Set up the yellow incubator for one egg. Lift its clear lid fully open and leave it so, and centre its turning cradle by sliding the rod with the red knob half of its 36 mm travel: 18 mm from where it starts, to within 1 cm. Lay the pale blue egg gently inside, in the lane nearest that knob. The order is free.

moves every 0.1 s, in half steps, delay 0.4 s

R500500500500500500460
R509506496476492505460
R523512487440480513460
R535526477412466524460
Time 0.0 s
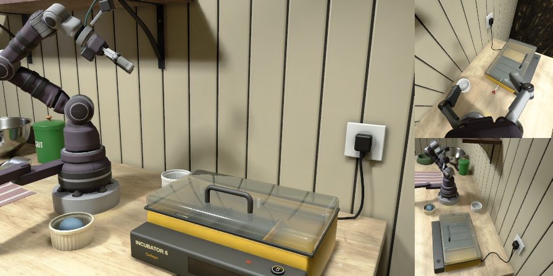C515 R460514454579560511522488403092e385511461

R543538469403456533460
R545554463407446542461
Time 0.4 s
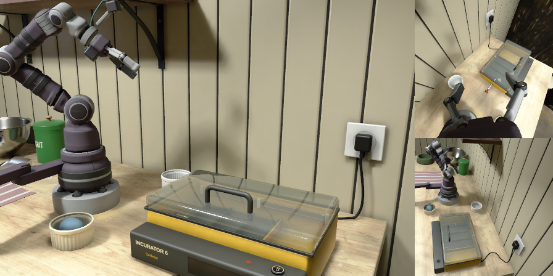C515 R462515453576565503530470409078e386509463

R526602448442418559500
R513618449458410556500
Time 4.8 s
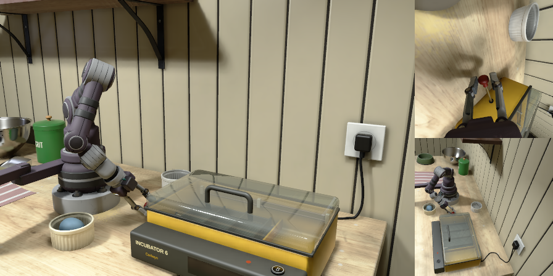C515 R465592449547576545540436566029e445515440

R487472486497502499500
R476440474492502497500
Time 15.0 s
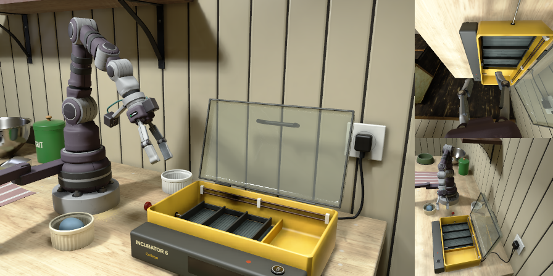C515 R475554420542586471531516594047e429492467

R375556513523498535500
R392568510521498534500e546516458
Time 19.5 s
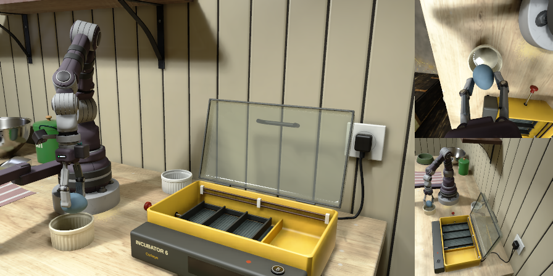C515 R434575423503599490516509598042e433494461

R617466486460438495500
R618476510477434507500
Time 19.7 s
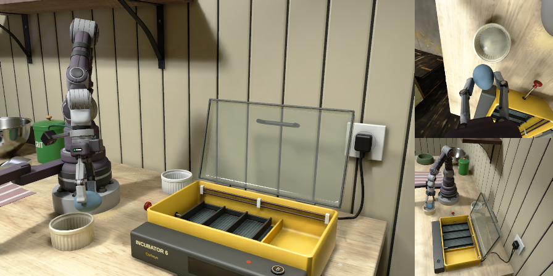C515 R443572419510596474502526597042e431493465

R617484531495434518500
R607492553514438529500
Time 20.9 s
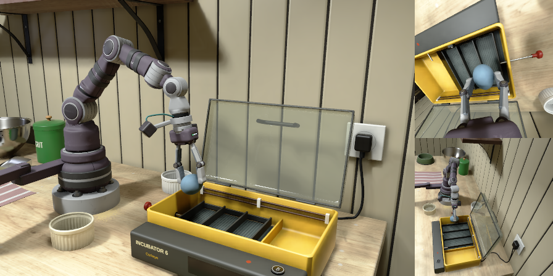C515 R493569431513599491417515553042e452505461

R500538500
R500530500
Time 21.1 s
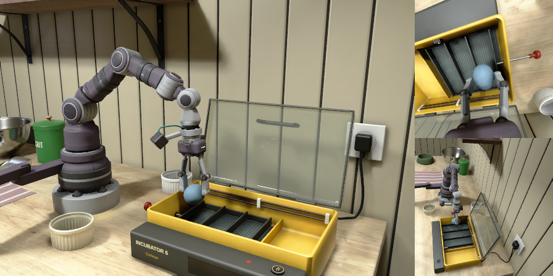C515 R494576433504600498414504551042e456511458

R500522500
hold
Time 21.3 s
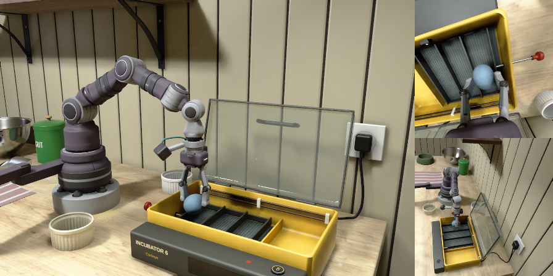C515 R494581433500600500414500551042e458515456

R500506500500500500510
R500502500500500500508
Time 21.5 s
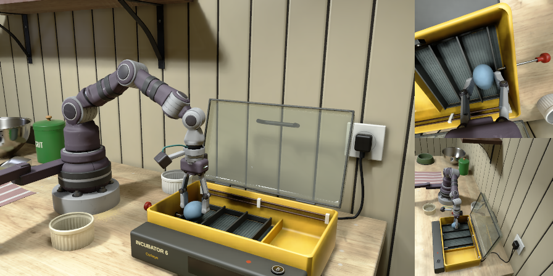C515 R494585433500600500414500551042e459516456

R500500500
hold
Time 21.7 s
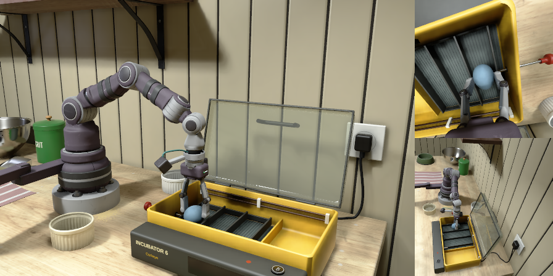C515 R494587433500600500414500551042e460517456

hold
hold
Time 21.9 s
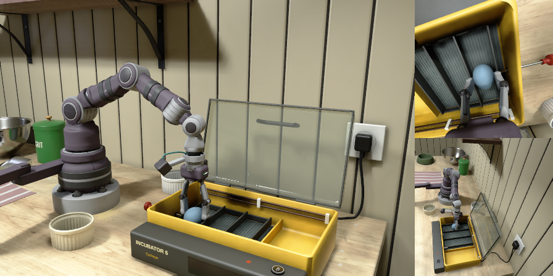C515 R494588433500600500414500551042e460518456

hold
hold
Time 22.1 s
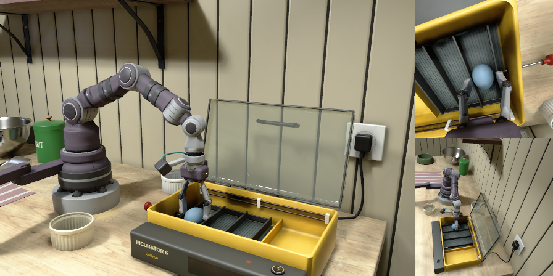C515 R494588433500600500414500551051e460518456

R500474500499500498500
R500448500497500495525
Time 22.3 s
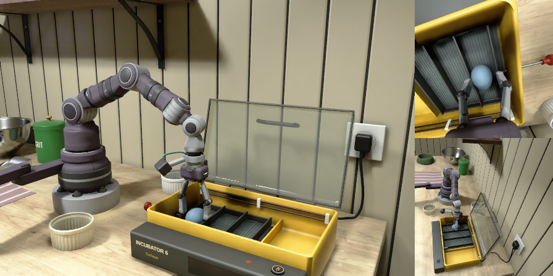C515 R494588433500600500414500551050e460518456

R500426500496500491500
R500418500495500489500
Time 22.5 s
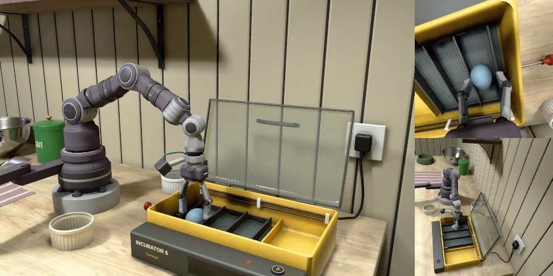C515 R494588433500600500414500551050e460518456

R498410501494500487500
R496404502490500485500
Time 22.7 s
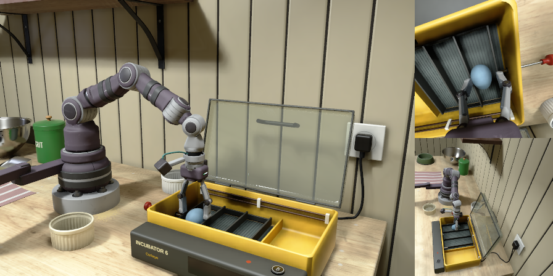C515 R494587433500600499414500551050e460517456

R493404503487500477500
R489410505485500474500
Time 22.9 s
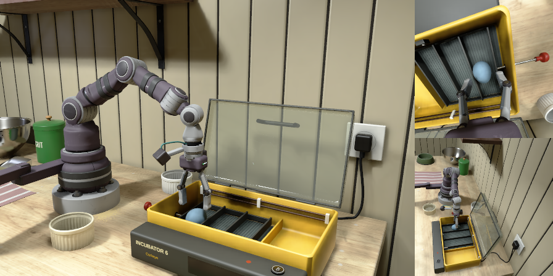C515 R494581433503600498414503551051e458513457

R491440504491500480500
R495470503
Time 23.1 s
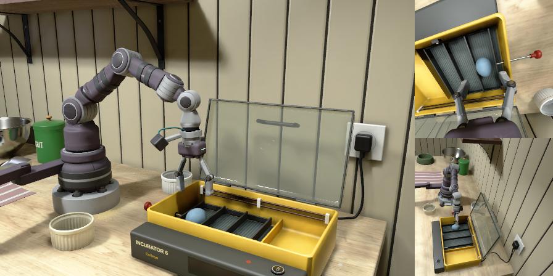C515 R494573433506600496415507551065e455509459

hold
hold
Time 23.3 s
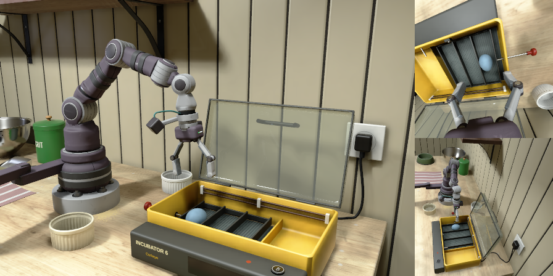C515 R494564433512599493415514551075e451503462

hold
hold
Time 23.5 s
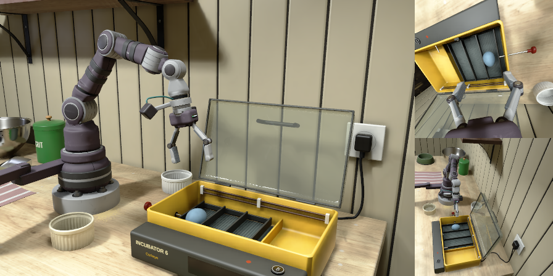C515 R493558434520597489417523550075e446499465

hold
hold
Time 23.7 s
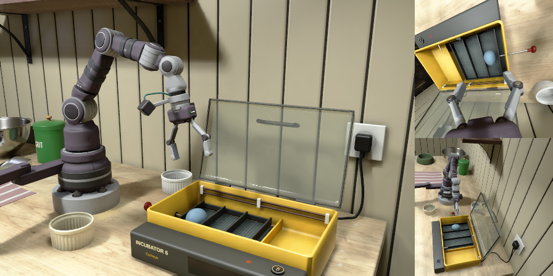C515 R493557434521597488417524550075e445499465

hold
hold
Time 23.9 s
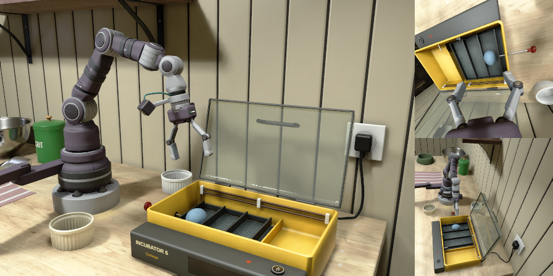C515 R493557434521597488417524550075e445499465

hold
hold
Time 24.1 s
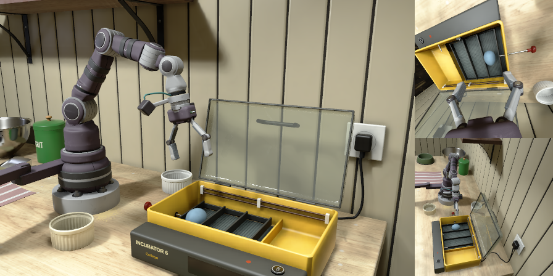C515 R493557434521597489417524550075e445499465

hold
hold
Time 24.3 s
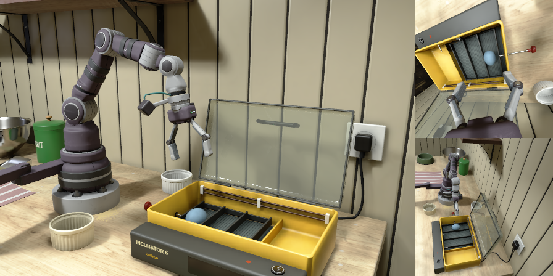C515 R493557434521597489417524550075e445499465

hold
hold
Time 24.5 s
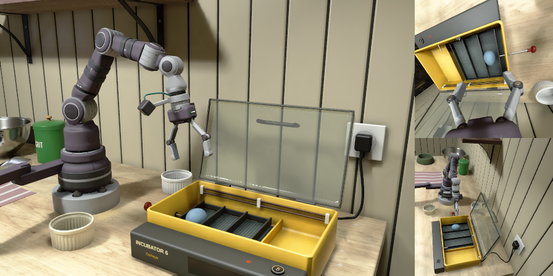C515 R493557434521597489417524550075e445499465

done
